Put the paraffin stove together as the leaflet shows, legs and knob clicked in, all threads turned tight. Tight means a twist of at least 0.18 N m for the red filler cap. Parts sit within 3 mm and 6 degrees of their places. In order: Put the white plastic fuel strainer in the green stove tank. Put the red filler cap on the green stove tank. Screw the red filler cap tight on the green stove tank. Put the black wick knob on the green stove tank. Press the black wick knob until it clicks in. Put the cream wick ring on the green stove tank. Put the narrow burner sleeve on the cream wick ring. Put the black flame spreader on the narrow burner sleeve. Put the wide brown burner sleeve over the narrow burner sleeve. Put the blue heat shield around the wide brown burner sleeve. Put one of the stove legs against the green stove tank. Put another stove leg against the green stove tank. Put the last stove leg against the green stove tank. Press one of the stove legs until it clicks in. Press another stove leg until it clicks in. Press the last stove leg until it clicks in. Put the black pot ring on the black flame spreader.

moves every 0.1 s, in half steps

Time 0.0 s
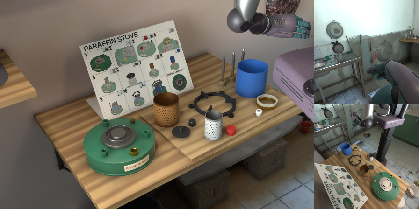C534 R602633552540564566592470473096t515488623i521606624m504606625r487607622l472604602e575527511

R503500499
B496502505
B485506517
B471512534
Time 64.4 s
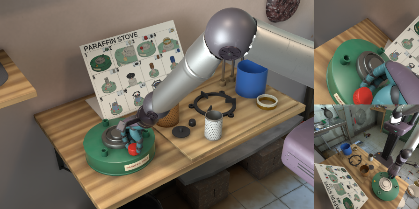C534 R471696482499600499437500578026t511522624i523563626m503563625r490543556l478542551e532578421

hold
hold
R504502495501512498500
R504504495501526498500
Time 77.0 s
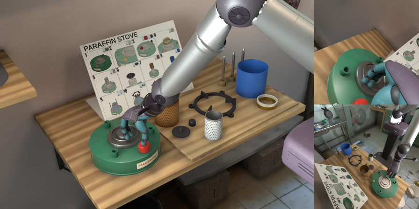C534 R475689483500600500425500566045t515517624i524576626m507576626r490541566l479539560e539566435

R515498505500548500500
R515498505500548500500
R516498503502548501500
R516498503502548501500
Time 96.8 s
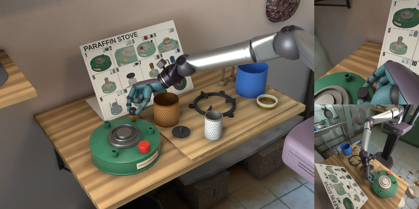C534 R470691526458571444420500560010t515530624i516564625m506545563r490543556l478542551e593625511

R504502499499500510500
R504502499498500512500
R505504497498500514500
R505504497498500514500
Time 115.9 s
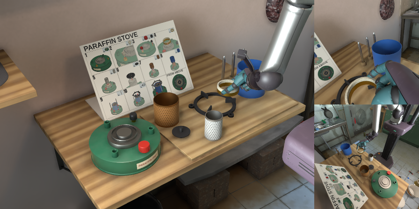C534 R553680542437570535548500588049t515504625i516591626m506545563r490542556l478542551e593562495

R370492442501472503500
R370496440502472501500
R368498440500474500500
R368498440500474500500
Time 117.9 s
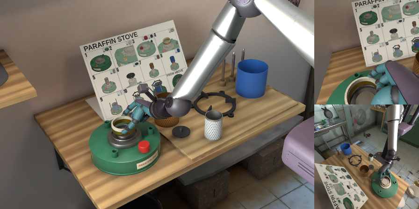C534 R464689502428569491488500599049t516504625i515591626m506545563r490542556l478542551e553580482

R501504498
hold
R502498501500500500500
Rt499515500r500501500
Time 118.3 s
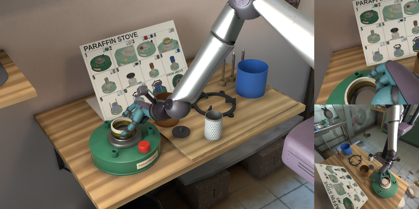C534 R464690502428569491487500599049t516504625i515591626m506545563r490543556l478542551e552581482

hold
R503498499
R504500499499500497500
R504504499497500495500
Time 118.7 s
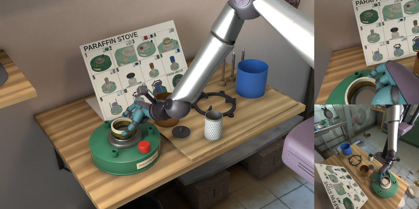C534 R464690502429570491487500599049t515504625i515591626m506545563r490543556l478542551e552581482

R504506501
R504510501497500497500
R504510501t502515500
R504512499
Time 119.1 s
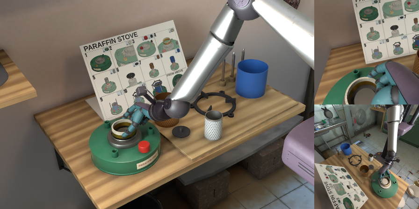C534 R464691502430571490487502599049t515504625i515591626m506545563r490543556l478542551e552581482

R504512499
R503512499
R503512499
R503510499
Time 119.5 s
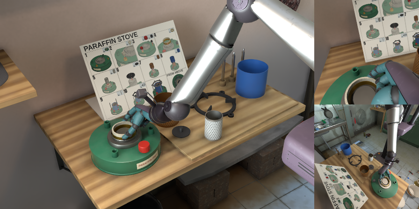C534 R464694502430571489487502599049t516504625i515591626m506545563r490543556l478542551e552583482

R503510499
R503510499
hold
R503496499
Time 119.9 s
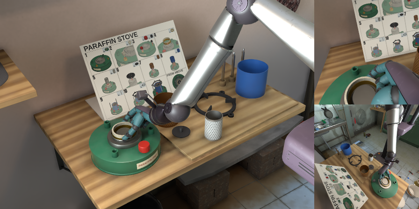C534 R464694502430571490487501599050t516504625i516591626m506545563r490543556l478542551e551585482

hold
hold
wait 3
Rt500507500i500493500
R502496501t500499500i501500500
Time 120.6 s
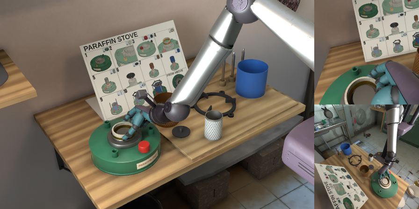C534 R464694502430571490487502599050t516504625i516592625m506545563r490543556l478542551e551584482

Rt500498500i500502500
Rt500496500i500504500
Rt500490500i499510500m500499503r500499502l500499501
Rm500499507r500497503l500499503
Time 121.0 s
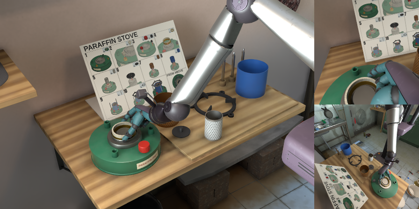C534 R464694502430571489487502599063t516495625i516600625m506544565r490542557l478541552e551584482

Rt499494499m500498507r500499505
R503498499m500500506r500499503l501499506
Rm500500505r500500502
Rr500499505l500500503
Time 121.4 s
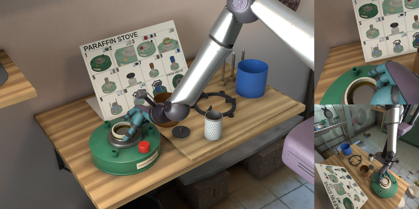C534 R464694502430571489487502599067t515492624i516603625m506543573r490541561l478540558e551584482

Rl500500502
Rr500499503
R504498499r500500502
Rr500500501l501499501
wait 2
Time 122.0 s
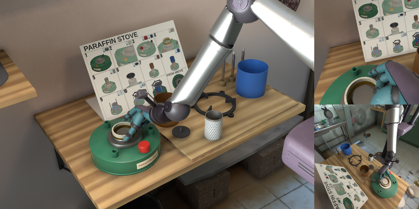C534 R464694502430571489487502599067t515491624i516603625m506543574r490540566l479539560e552584482

R516482501t500506500i500493501
R530468504i500492501
R557456506502506501500t500506500
R582456506502510501500t500504501i500496501l500500499
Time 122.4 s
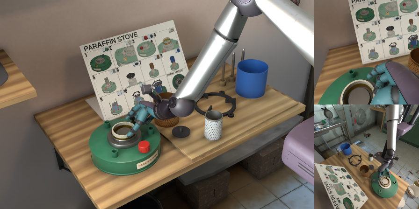C534 R469689503430571491489502599056t515498624i516595626m506543574r490540566l479539560e554580483

R607460508501514503500t500509501i500491501m500500498r500501498l500500498
R623466509499516502500t500501500i499500500m500500501r500501500l500501500
R633470510499518502500m500500501r500500501l500500501
R637474512500518500500l500500501
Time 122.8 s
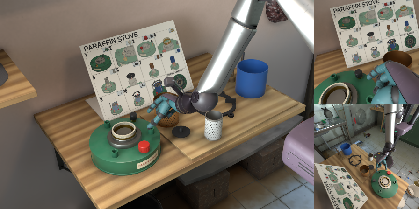C534 R488684505429570497497502600053t516501625i515593626m506543574r490540566l479539560e563571485

R640474510500518500500
R640476510502518501500
R640474510502518501500
R640476510501520503500
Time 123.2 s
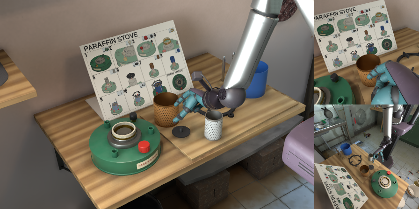C534 R510680507429570505507501600054t516500624i515594626m506543574r490540566l479539560e572564487

R640476510499520502500
R639476512499518502500
R639474512502518501500
R637476512502518501500
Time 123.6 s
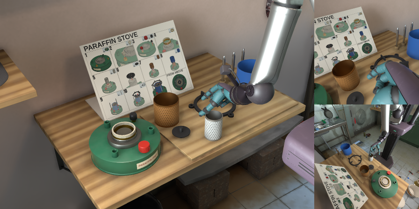C534 R529677509429570511516501599054t516500624i515594626m506543574r490540566l479539560e583559489

R632478510502518501500
R621484509500518500500
R599500507500514500500
R569518508500512500500
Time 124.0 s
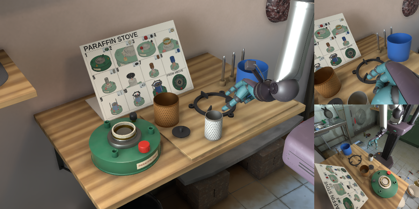C534 R550675511431570519526500596054t516500624i515594626m506543574r490540566l479539560e593556490

R535530508
R508532507
R496524505
hold
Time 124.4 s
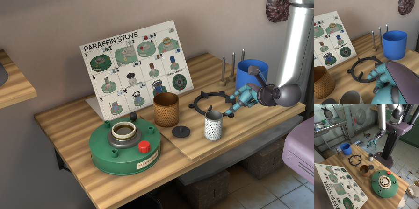C534 R552680513431570520529500596054t516500624i515594626m506543574r490540566l479539560e593561494

hold
hold
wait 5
R491512501t499503500i500497500
R480524504
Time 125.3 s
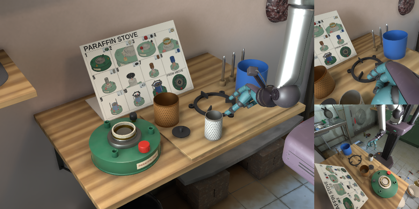C534 R551680513431570521529500596053t515501624i515593626m506543574r490540566l479539560e592563495

R469536505t500502500
R466542508t500504500i500498500m500500499r500500499l500500499
R468542508t500501500i500500499m500501500l501500500
R470538507t500505500i500497500m500500499l500500499
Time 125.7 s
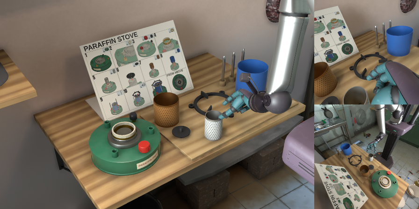C534 R546687514431569521529500596048t515504624i515590626m506544574r490540566l479539559e588569498

R473536506t500498500i500501500m500500501l501500500
R473534506t500504500i500495500
R477530507t500504500i500496500r500500501l500500501
R481524506t500504500
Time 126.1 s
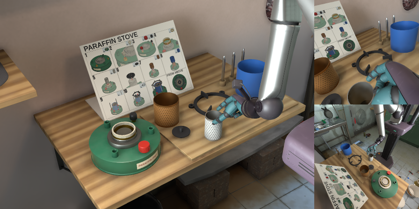C534 R541692515431570521529500596043t515508625i515586626m506544575r490540566l479539559e584575500

R489516503t500504500i500496500
Ri500496500
Rt500503500i500496500
Rt500503500i500501500
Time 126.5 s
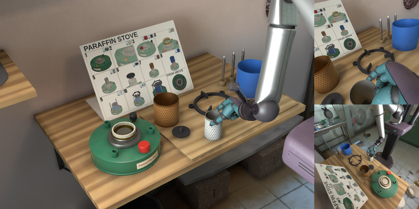C534 R540694516431570521529500596038t515511625i515583626m506544575r490540566l479539560e583578501

Rt500499500i500499500
Rt501505500i501493500m500500498r500500498l500500499
Rt500511499i501487499m500500497r500500497l501500497
Rt500514499i501486499m500500497r500500497
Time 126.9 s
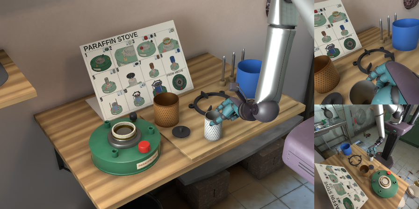C534 R540694516431570521529500596036t515512625i515582626m506544573r490540565l479539559e583578501

Rm500500497r500500497l501501497
Rt501516498i501485498m500500497r500500497
R503496499m500500497r500500497l500500498
R496482499t501515498m500500497r500500497l500500498
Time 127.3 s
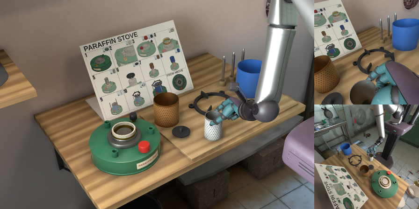C534 R540694516431570521529500596035t515513624i515582625m506544569r490540561l479540555e583578500

R484464497501498503500
R460444493501492503500m500500497r500501497l500501498
R439430488500488500500
R416420485500484500500m500500497l500501498
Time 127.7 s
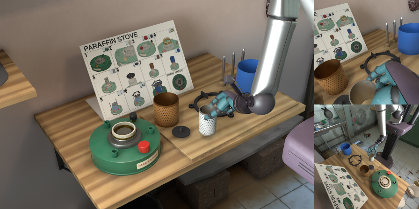C534 R533686515430569518525500597035t515512624i515581625m506544565r490541558l479541553e582571497

R401416482500482500500r499501498l500501498
R389420480500480500500
R380428479500478500500m500501499r500501499
R375440478500478500500
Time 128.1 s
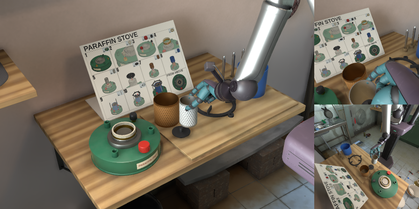C534 R515674511429569510514500599036t515512624i515581625m506544563r490542556l478542551e580559487

R369450476499478502500r500502500
R365462474499478502500
R363468474499478502500
R363474474500480500500
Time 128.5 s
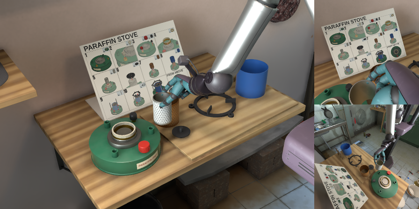C534 R494668507428569501502500600036t515512624i515581625m506545563r490543556l478542551e574557481

R365476476502480501500
R371478476502480501500
R380482479500482500500
R399494481500484500500
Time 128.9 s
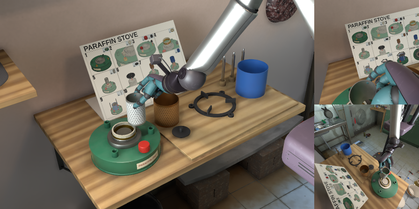C534 R473666504428569494492500600036t515512624i515581625m506545563r490543556l478542551e566559477

R419506484500488500500
R447518489499492502500
R472524495
R490520499
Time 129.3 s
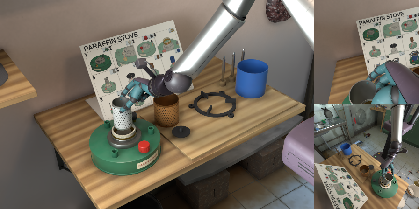C534 R464668502428569491488500599036t515512624i515581625m506545563r490543556l478542551e560564477

R498510499500498500500
hold
R503500499
hold
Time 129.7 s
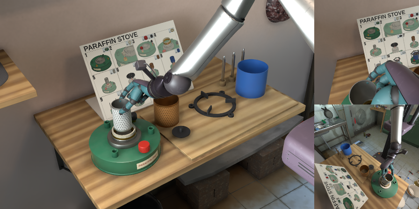C534 R464670502429569490487500599036t515512624i515581625m506545563r490543556l478542551e559565477

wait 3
R504496499
hold
hold
R504500499
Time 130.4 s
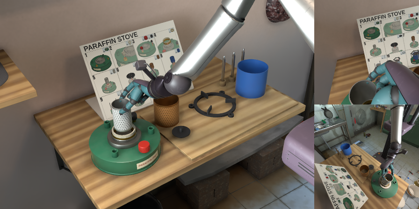C534 R464670502429569490487500599036t515512624i515581625m506545563r490543556l478542551e559565477

R504504499502500501500
R504508499
R504510499
R503510499
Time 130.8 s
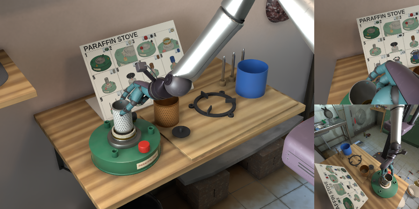C534 R464671502429569491487500599036t515512624i515581625m506545563r490543556l478542551e559566478

R503510499
R503512499
R503512499
R504512499
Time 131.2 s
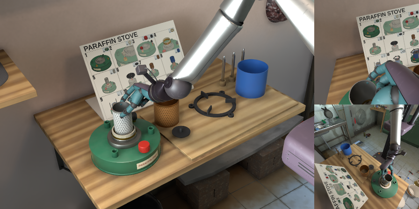C534 R464673502428569491487499599036t515512624i515581625m506545563r490543556l478542551e558568479

R504510499
R504510499
R503512499
R502512501
